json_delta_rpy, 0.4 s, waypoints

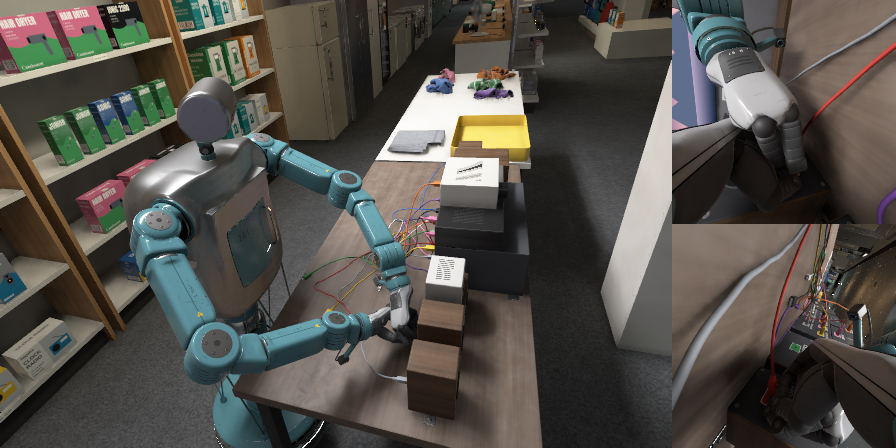R 604 -85 51, 90 6 -42, -7 100 -1, 0, tips 18 40 106, 20 49 107, 6 45 63. L 622 -91 42, 60 -4 -80, 6 100 0, 1, tips 21 -35 107, 19 -56 108, 6 -45 62. Base. Camera 739 -779 830, -34 78 -52, 94 33 -12

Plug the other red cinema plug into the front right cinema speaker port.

{"right": {"position": {"x": 1.1, "y": -2.0, "z": -2.2}, "rotation": {"roll": -0.1, "pitch": 0.7, "yaw": -0.5}, "thumb": {"thumb_x": -2.0, "thumb_y": -10.4, "thumb_z": 1.6}, "index": {"index_x": -2.5, "index_y": 15.1, "index_z": 1.1}, "middle": {"middle_x": 0.0, "middle_y": -0.5, "middle_z": 6.7}}, "left": {"position": {"x": 5.3, "y": 0.5, "z": 2.2}, "rotation": {"roll": -0.1, "pitch": -0.9, "yaw": 1.0}, "grip": 0.00, "thumb": {"thumb_x": 1.0, "thumb_y": -27.0, "thumb_z": -22.0}, "index": {"index_x": 6.2, "index_y": 25.4, "index_z": -21.8}, "middle": {"middle_x": 0.3, "middle_y": 0.3, "middle_z": 0.5}}, "base": {"forward": 0.3, "left": 0.0, "turn_left": 0.0}}
